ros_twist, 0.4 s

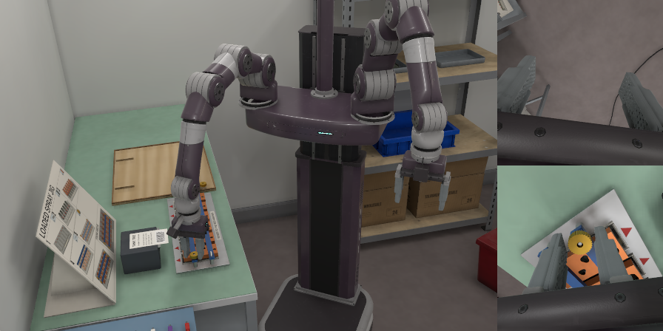R 506 -215 59, 0 0 -100, 18 -98 0, 33. L 375 384 292, 0 0 -100, 0 100 0, 94. Base. Camera 1566 501 1031, -79 -39 -48, -41 91 -5

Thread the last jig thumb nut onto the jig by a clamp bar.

right_twist: {linear: {x: -0.020, y: -0.010, z: 0.078}, angular: {x: 0.00, y: 0.00, z: 0.15}}
right_gripper: {position: 0.033}
left_twist: {linear: {x: 0.000, y: 0.000, z: 0.000}, angular: {x: 0.00, y: 0.00, z: 0.00}}
left_gripper: {position: 0.094}
cmd_vel: {linear: {x: 0.000, y: 0.000}, angular: {z: 0.000}}
